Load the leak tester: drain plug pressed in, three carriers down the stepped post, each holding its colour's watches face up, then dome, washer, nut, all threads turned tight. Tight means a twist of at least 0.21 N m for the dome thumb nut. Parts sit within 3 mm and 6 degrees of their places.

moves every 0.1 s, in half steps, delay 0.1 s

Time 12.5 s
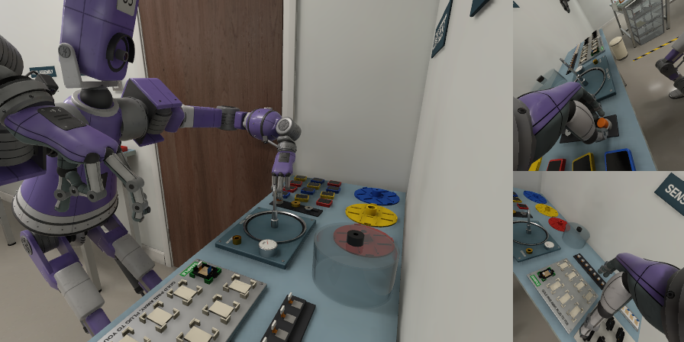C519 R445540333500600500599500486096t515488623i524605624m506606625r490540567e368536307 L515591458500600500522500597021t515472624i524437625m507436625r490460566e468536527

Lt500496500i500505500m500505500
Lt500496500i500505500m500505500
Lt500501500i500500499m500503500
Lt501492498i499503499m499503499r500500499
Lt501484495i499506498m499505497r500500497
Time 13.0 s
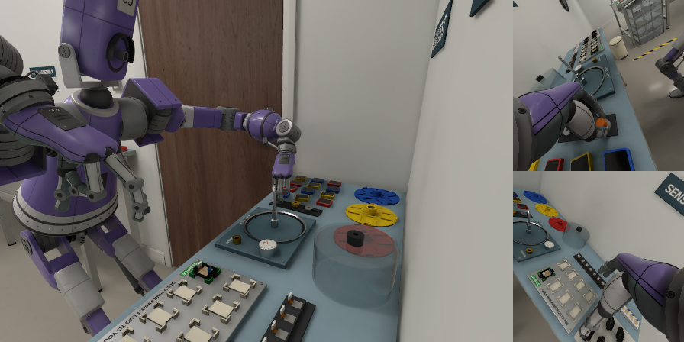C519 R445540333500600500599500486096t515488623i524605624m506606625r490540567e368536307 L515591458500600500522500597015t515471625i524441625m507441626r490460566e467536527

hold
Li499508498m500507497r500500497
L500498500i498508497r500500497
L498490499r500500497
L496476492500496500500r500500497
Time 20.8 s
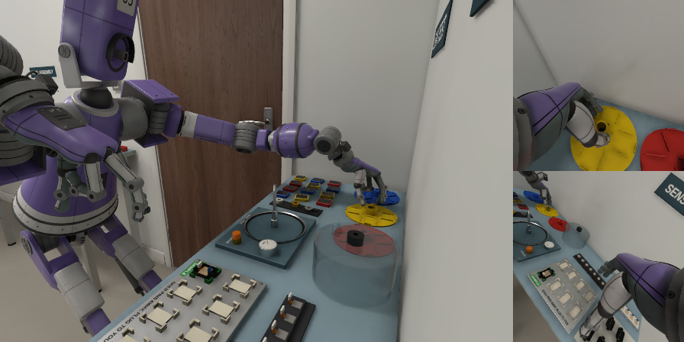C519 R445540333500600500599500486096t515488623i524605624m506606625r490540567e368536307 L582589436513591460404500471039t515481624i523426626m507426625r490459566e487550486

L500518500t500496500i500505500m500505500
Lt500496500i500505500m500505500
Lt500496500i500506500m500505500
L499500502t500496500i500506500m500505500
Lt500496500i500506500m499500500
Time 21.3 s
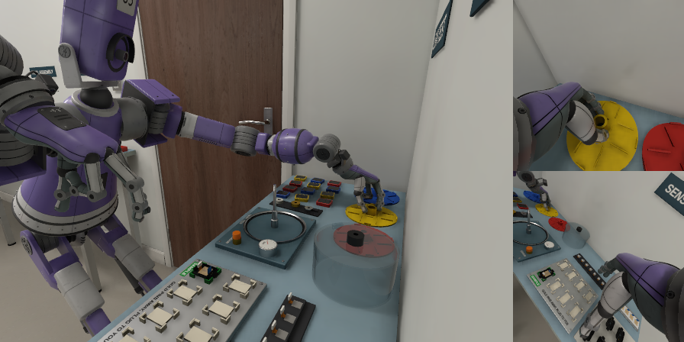C519 R445540333500600500599500486096t515488623i524605624m506606625r490540567e368536307 L582592436513591460404500471026t516475624i523434626m507433626r490459566e487551486

Lt500499499i500501499m500501499
Lt500492498i500504498m500504498r500500499
L500500500t501486497i499507498m500508498r500500497
L500492500t500488497i499506498m500506498
L497478498500502500500t500488497r500500497
L482452493500514500500t501488497i499506498r500500497
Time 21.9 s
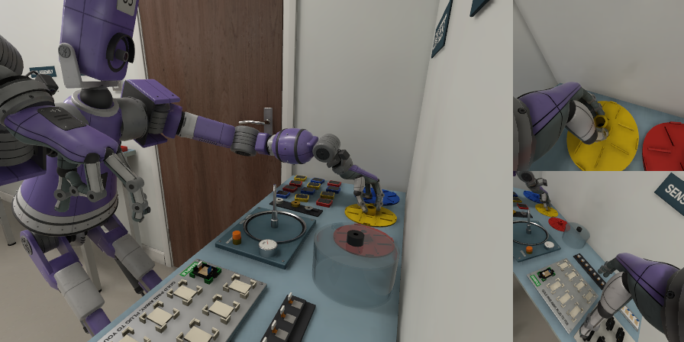C519 R445540333500600500599500486096t515488623i524605624m506606625r490540567e368536307 L582591436513591460404500471023t515474624i524436625m507435625r490459563e487551487

L460428489500526500500
L434414483500542500500t502487497m499506498r500500497e491472559
L413408474499556502500t502485496i499507498m499507497e488470560
L403406471499562502500t502483495i499508498m499508497r500499497e488468550
L401410470500564500500
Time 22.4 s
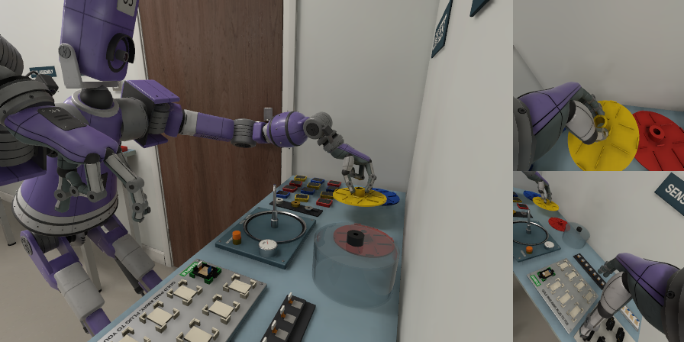C519 R445540333500600500599500486096t515488623i524605624m506606625r490540567e368536307 L565571431498591458400501506022t515473624i524436625m506435625r490459559e484544500

L403426468500564500500r500499498
L401444467499566502500
L401466467499566502500
L400486469500566503500r500499499
L398496467500566503500
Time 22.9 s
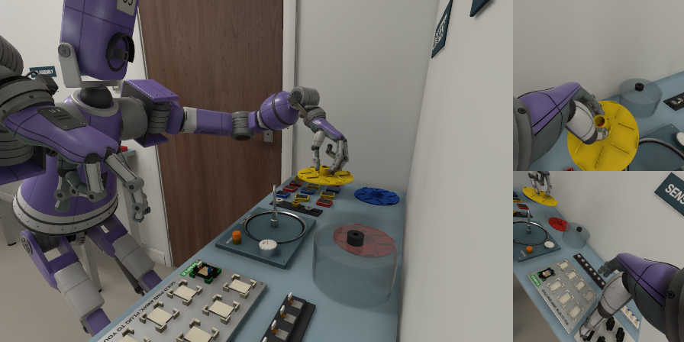C519 R445540333500600500599500486096t515488623i524605624m506606625r490540567e367536307 L538556423475591467421501562022t516473624i524436625m506435625r490458556e483541504

L402500465499564502500
L404500467499562502500
L413500471499556502500e509506479
L439500480500538500500
L464502487502522501500
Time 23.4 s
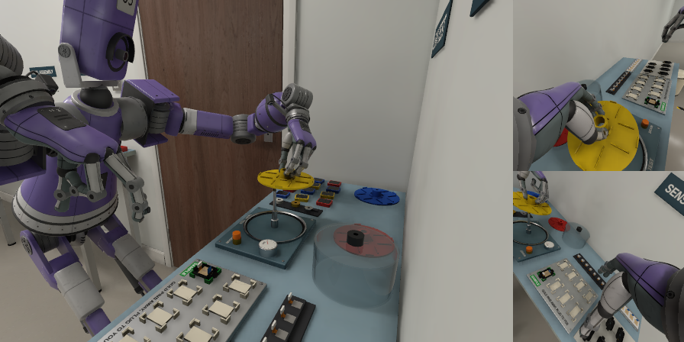C519 R445540333500600500599500486096t515488623i524605624m506606625r490540567e368536307 L512556415461591485465501594022t516473624i524436625m506435625r490457556e485544500

L487500494500510503500
hold
L500500500
hold
hold
hold
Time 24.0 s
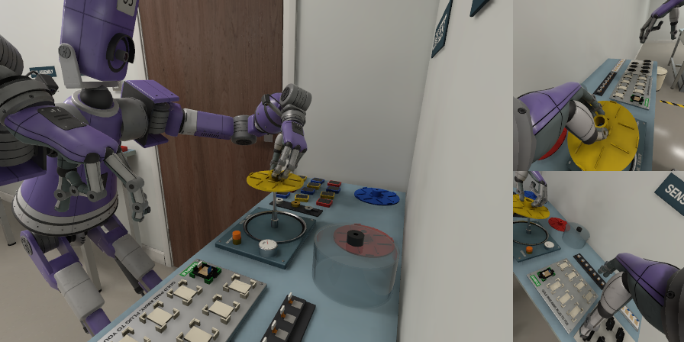C519 R445540333500600500599500486096t515488623i524605624m506606625r490540567e368536307 L510556414460591488471500596022t516473624i524436625m506435625r490457556e485544499

L498502499499500494500
L496506499497498490500
L496512499
L500522500
L502546501
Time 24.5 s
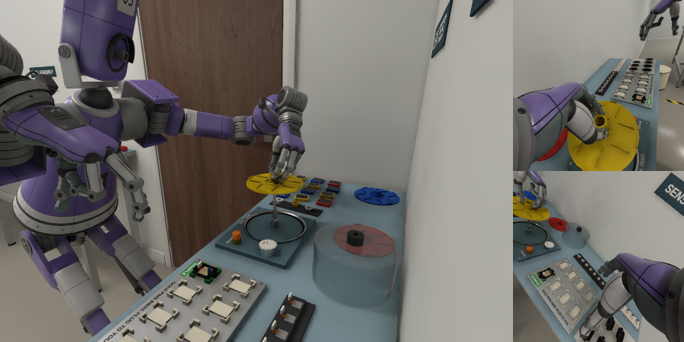C519 R445540333500600500599500486096t515488623i524605624m506606625r490540567e368536307 L509559414464592486470503596022t516473624i524436625m506435625r490457556e484545501

L500568500
L500580500
L500584500
L500582500
L500576500t501485496i498509497m501508497e488520506
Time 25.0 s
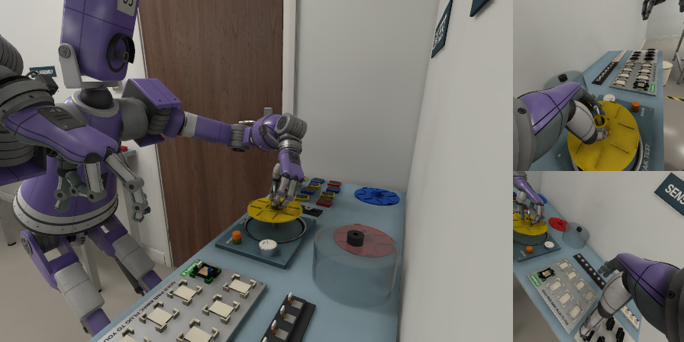C519 R445540333500600500599500486096t515488623i524605624m506606625r490540567e368536307 L509581414464592486471502596022t516473624i524436625m506435625r490457556e480554503

L500554500
L500530500
hold
L500502500
L500500500501500498500
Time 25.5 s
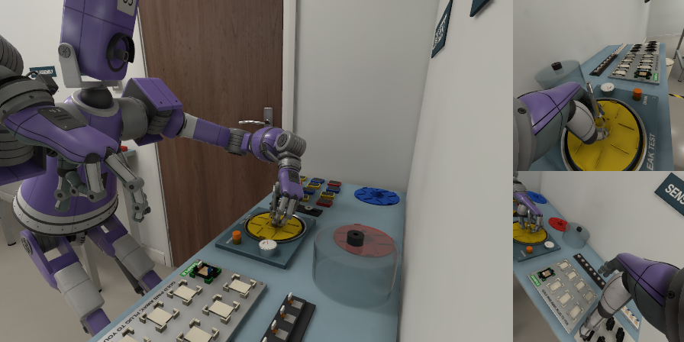C519 R445540333500600500599500486096t515488623i524605624m506606625r490540567e368536307 L509589414464592486471502596022t516473624i523436625m507435625r490457556e479556503

hold
L500498500
Lt501488497i499507498m499506498
Lt500496499i500502499m500502499
L500498500t500501500i500499500m500499500
Lt500501500i500499500
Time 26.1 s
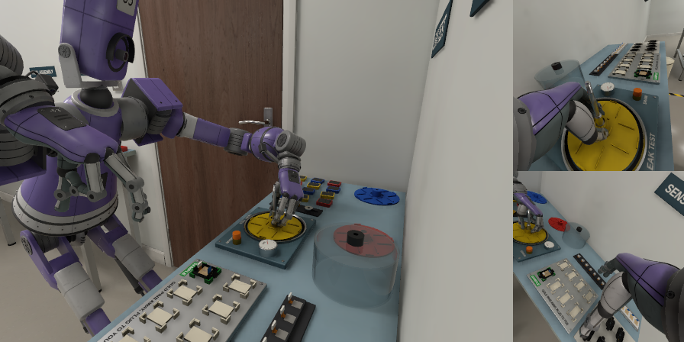C519 R445540333500600500599500486096t515488623i524605624m506606625r490540567e368536307 L509589414464592487471502596025t515474624i524435625m507434625r490457556e479556503

Lt500501500i500498500m500498500
Lt500502500i500498500m500498500
Lt500505500i500494500m500494500r500501502
Lt500510500i500488500m500489500r500501505
Lt500511500i500487500m500487500r500501505
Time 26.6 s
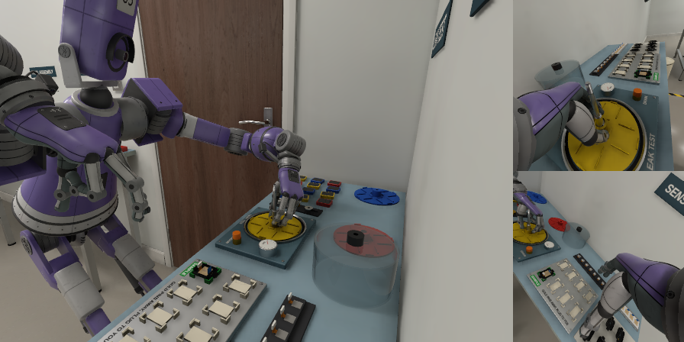C519 R445540333500600500599500486096t515488623i524605624m506606625r490540567e368536307 L509588414464592487471502596038t515480624i524428625m507427625r490458558e479556503

Li500491500r500501506
Lr500501505
Li500498500r500501504
hold
hold
Lr500500501
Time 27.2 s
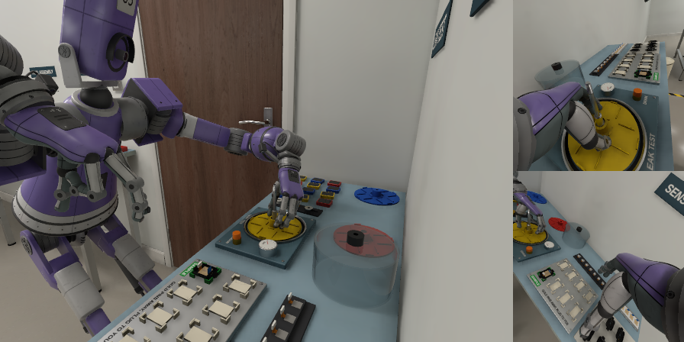C519 R445540333500600500599500486096t515488623i524605624m506606625r490540567e368536307 L509589414464592487471502596055t515488624i524418625m507418625r490460566e479556503

hold
L500498500
L503492502
L507482503
L515468504
L518458507500498500500
L513470513500494500500
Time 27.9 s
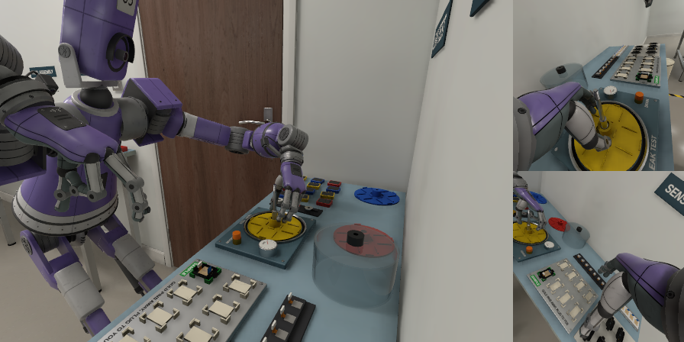C519 R445540333500600500599500486096t515488623i524605624m506606625r490540567e368536307 L512582415464592487470502595055t515488624i524418625m507418625r490460566e480553503

L508490522501486498500
L512500546502470497500
L518500571503452493500
L521500586505442491500
L521500589506440492500
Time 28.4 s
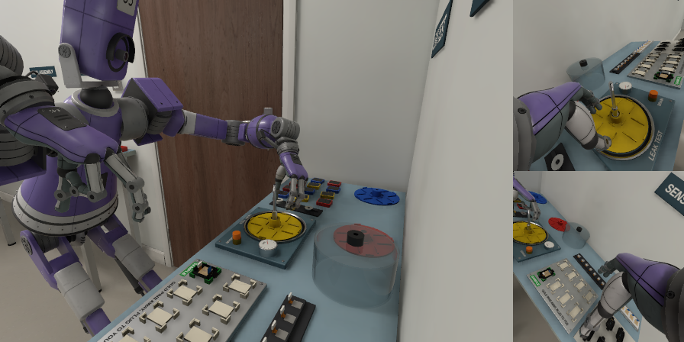C519 R445540333500600500599500486096t515488623i524605624m506606625r490540567e368536307 L516581430475594479440502580055t515488624i524418625m507418625r490460566e472546519

L523500587507440495500
L523498587507438495500
L523498587509436495500
L522500584510440497500
L524500586510438497500
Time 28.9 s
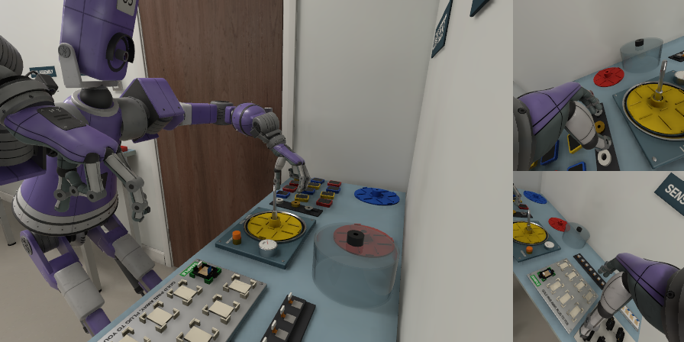C519 R445540333500600500599500486096t515488623i524605624m506606625r490540567e368536307 L523581451492597477408502539055t515488624i524418625m507418625r490460566e461531533

L525500587510436497500
L524500586510438500500
L524500586510438503500
L525502584510438503500
L525502584510438503500
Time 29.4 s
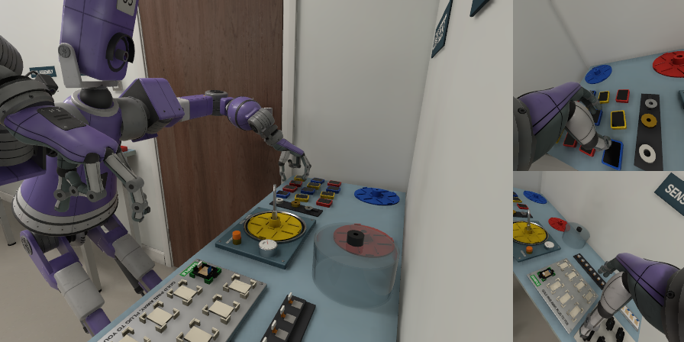C519 R445540333500600500599500486096t515488623i524605624m506606625r490540567e368536307 L530581478505599486403501475055t515488624i524418625m507418625r490460566e456522536

L525500584509438505500
L527500585508436506500
L527502585509438507500
L527506585508438509500
L525516581505440509500
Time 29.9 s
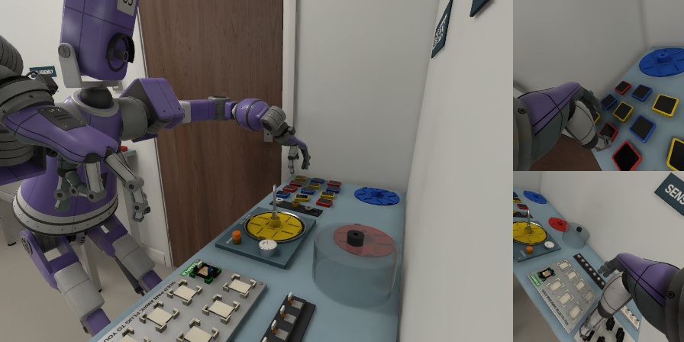C519 R445540333500600500599500486096t515488623i524605624m506606625r490540567e368536307 L538581502505600497434501425055t515488624i524418625m507418625r490460566e460529533

L522526572505446509500e528540474
L516532551505462507500
L509528527502478504500
L503518510
hold
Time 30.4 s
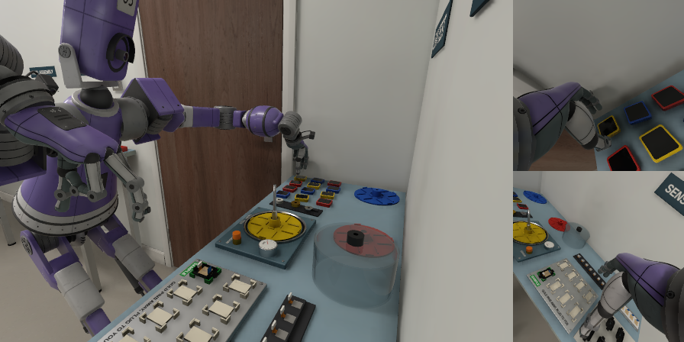C519 R445540333500600500599500486096t515488623i524605624m506606625r490540567e368536307 L541587514500600500460500409055t515488624i524418625m507418625r490460566e465536529

hold
hold
hold
L500516500t500495500i500505500m500505500
L500532500
L500538500t500495500i500505500m500505500
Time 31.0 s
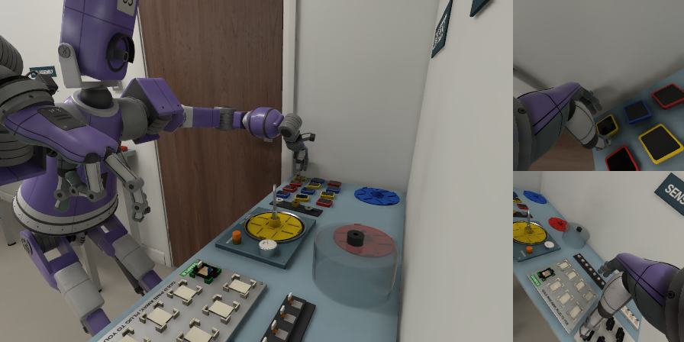C519 R445540333500600500599500486096t515488623i524605624m506606625r490540567e368536307 L541590514500600500459500409048t515485624i524422625m507422625r490460566e465537529

L501532498t500496500i500505500m500505500
L501518498t500496500i500505500m500505500
L500506500t500496500i500504500m500505500
Lt500496500i500504500m500505500
Lt500496500i500504500m500505500
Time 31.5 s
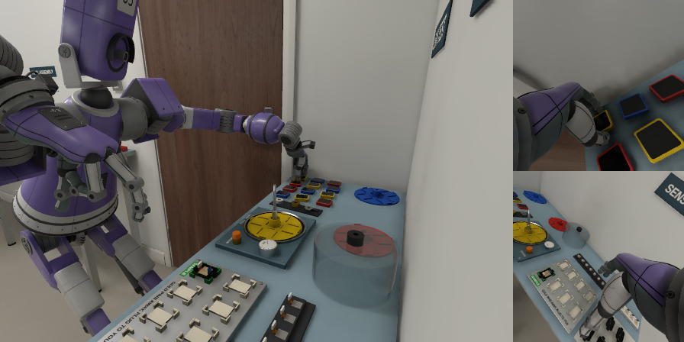C519 R445540333500600500599500486096t515488623i524605624m506606625r490540567e368536307 L541595514500600500459500409036t515480624i524429625m507429625r490460566e465539528

Lt500501500i500505500m500499500
L500498500t500495499i500501500m500502499r500500499
L500488500t500489498i499503499m499504498r500500497
L498474496t501484497i499505499m499507498
L495460481500510500500r500500497
L488456460500522500500t501486497i499507498m500508498r500500497
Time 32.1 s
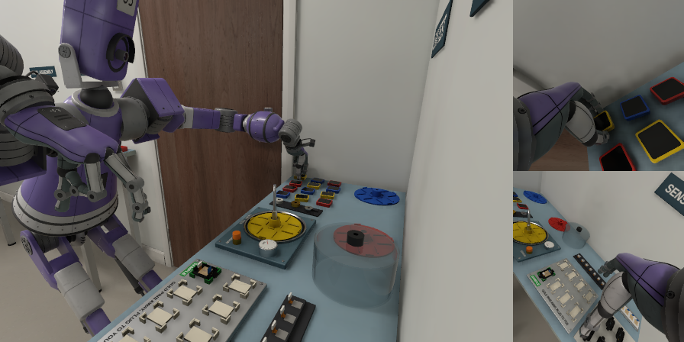C519 R445540333500600500599500486096t515488623i524605624m506606625r490540567e368536307 L541591513500600500458500409034t515478624i523429625m506429625r490460563e465537529

L477470423500540500500r500500497
L467490394502556501500r500500497
L464498379500562500500
L463500376499564502500i500507499r500499497
L463502376499566502500
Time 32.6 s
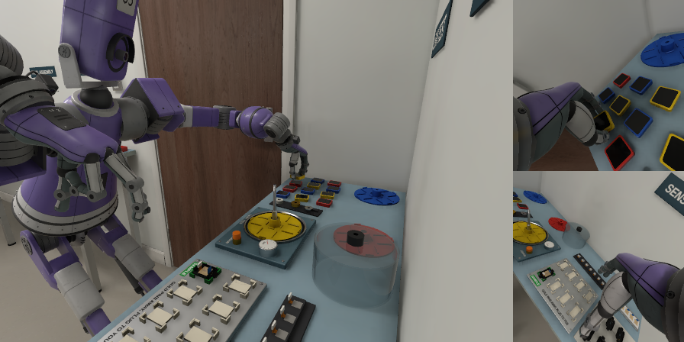C519 R445540333500600500599500486096t515488623i524605624m506606625r490540567e368536307 L533585488501600501422501437033t515478624i523430625m506430625r490459559e464537529

L462500375499566502500
L462500375499566502500r500499499e521526473
L463500376498566499500e525528466
L462500372498566499500e528536458
L462502375499564502500r500499499e532538451
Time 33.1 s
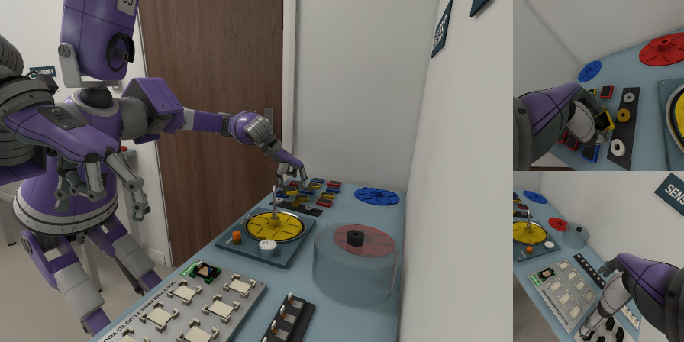C519 R445540333500600500599500486096t515488623i524605624m506606625r490540567e368536307 L523586453501600501400501496033t515478624i524430625m506430625r490458557e471545521

L464500379499564502500
L468500390499558502500
L477504420497542500500
L488508457498522499500
L494506482500510500500
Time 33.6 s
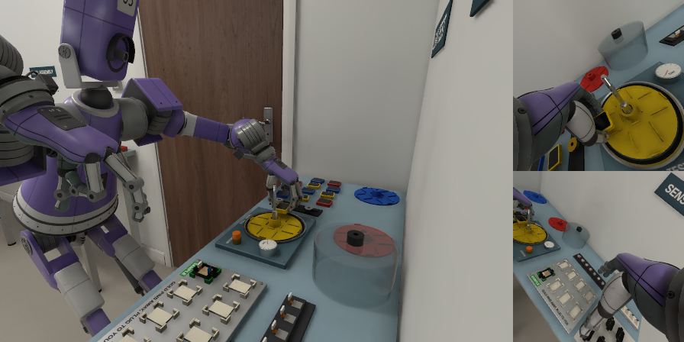C519 R445540333500600500599500486096t515488623i524605624m506606625r490540567e368536307 L515586425500600500411500545033t515478624i524430625m506430625r490457556e477553509

hold
hold
hold
hold
L502506501499500502500
L501512498
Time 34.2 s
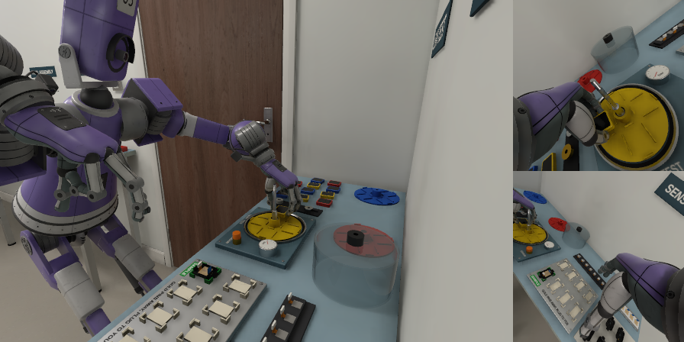C519 R445540333500600500599500486096t515488623i524605624m506606625r490540567e368536307 L514587424500600500412500547033t515478624i524430625m506430625r490457556e477554508

L501512498
L501512498
L500508500
L499504502500498500500
hold
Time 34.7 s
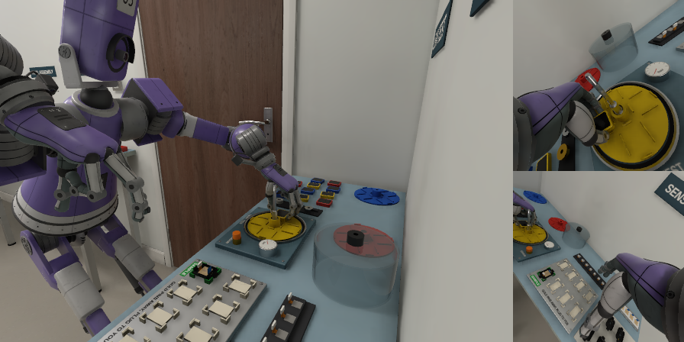C519 R445540333500600500599500486096t515488623i524605624m506606625r490540567e368536307 L514590424500600500412500547033t515478624i524430625m506430625r490457556e476555508

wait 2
Lt500493499i499504499m500504499
L500498500t500501500i500501500m500501500
Li500499500m500499500
L500496500t500501500i500498500m500498500
L500488500t500501500i500497500m500497500
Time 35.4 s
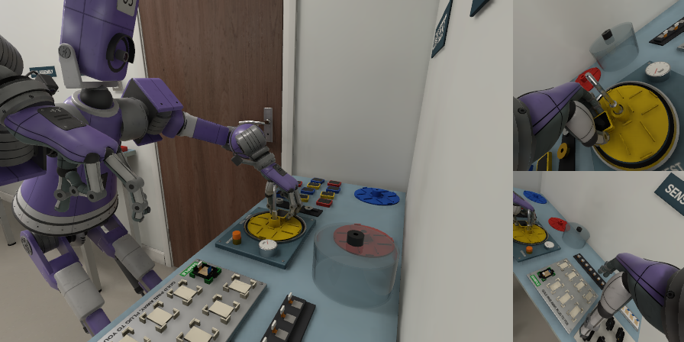C519 R445540333500600500599500486096t515488623i524605624m506606625r490540567e368536307 L514589424500600500411500546036t515480624i524429625m506429625r490457556e476554508

L502480501500502500500t500502500i500497500m500497500
L505484509500510500500t500508500i500491500m500492500r500502504
L511492522500520500500m500492500r500501505
L520498542500538500500i500494500r500501505
L528500558500554500500r500501506
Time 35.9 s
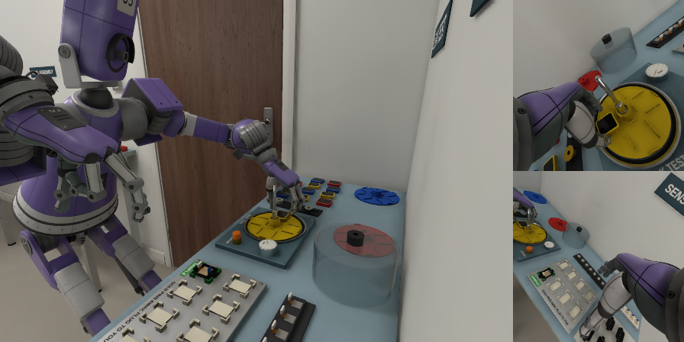C519 R445540333500600500599500486096t515488623i524605624m506606625r490540567e368536307 L516586427500600500418500557053t515487624i524420625m506420625r490458560e474549515

L533500565500562500500m500499500
L538500568500566500500r500501504
L538500568500566500500
L535500569500564500500
L536500570500566500500
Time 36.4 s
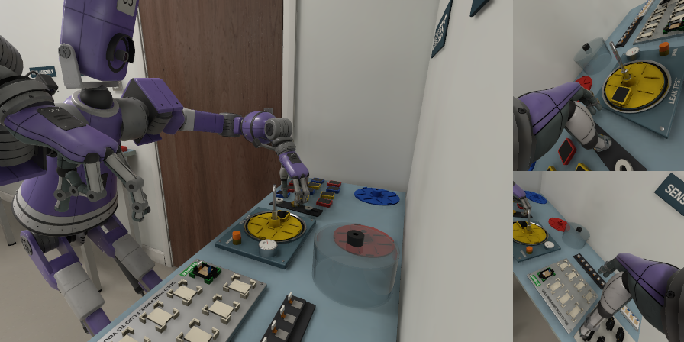C519 R445540333500600500599500486096t515488623i524605624m506606625r490540567e368536307 L526586446500600501464499593055t515489624i524418625m506418625r490460566e470542523

L534500566500566500500
L534500563500566500500
L529500559500560500500
L520504542500544500500
L511506524501526498500
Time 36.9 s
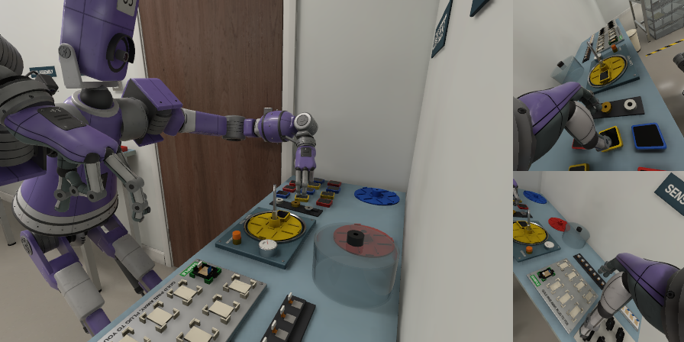C519 R445540333500600500599500486096t515488623i524605624m506606625r490540567e368536307 L534586463500600499520501598055t515489624i524418625m506418625r490460566e477545513

L505504509503512500500
hold
hold
hold
hold
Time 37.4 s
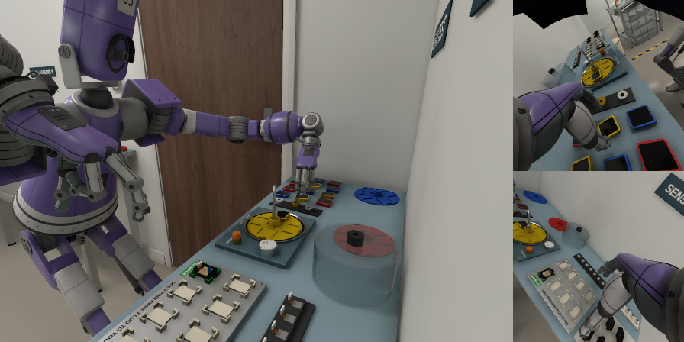C519 R445540333500600500599500486096t515488623i524605624m506606625r490540567e368536307 L535587465499600500528501596055t515489624i524418625m506418625r490460566e478545511

L499518502501498498500t500495500i500505500m500505500e494498508
L499534502
L499538502t500495500i500505500m500505500
L498534499t500496500i500505500m500505500
L501518498t500496500i500505500m500505500
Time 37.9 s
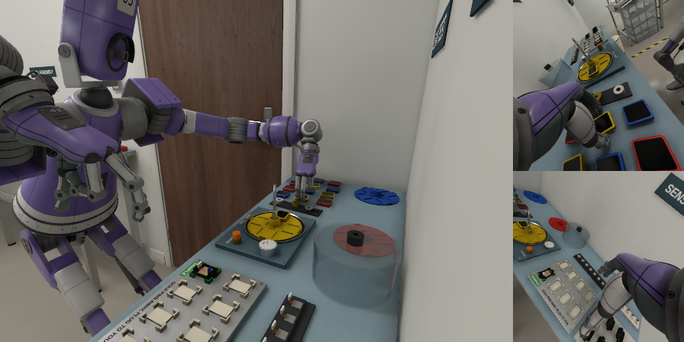C519 R445540333500600500599500486096t515488623i524605624m506606625r490540567e368536307 L535594465500600500527500596043t515483624i524425625m506425625r490460566e477547512

Lt500496500i500505500m500505500
Lt500496500i500505500m500505500
Lt500496500i500505500m500505500
Lt500499500i500501500m500501500
L499498502t500493499i499502499m500502499r500500499
L499490502t501487498i499505499m500505498r500500497
